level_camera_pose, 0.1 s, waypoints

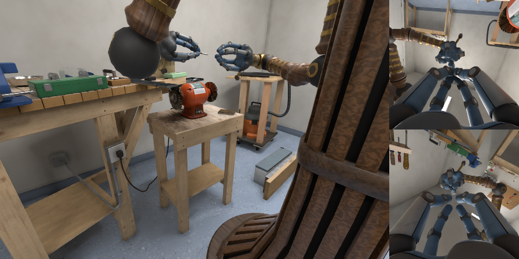R 124 5 944, -94 -14 -30, 33 -36 -87, 21, tips 0 -20 179, 19 0 179, 0 20 179, -20 0 179. L 6 -9 920, 92 19 33, -34 81 48, 0, tips 0 9 178, 9 0 178, 0 -9 178, -9 0 178. Base. Camera 1123, 0 39 92, 100 1 0
R531501486406486470533464413021t500500500i500500500m500500500r500500500 L502498480592519533466581548000t500500500i500500500m500500500r500500500 B500500500

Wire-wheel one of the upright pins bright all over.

R529501485406486470533463413021r499501500 L501497476594515530472583547000t503473479i456498459m499540466r544500459
